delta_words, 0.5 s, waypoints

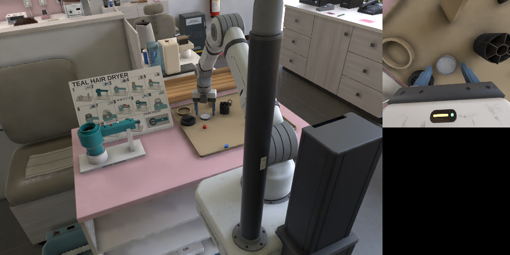R 23 738 1219, 0 100 -1, 99 0 -16, 72. Base. Camera 771, -4 56 83, 100 6 0

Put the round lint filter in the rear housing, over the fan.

R down 11 near 1 close 26
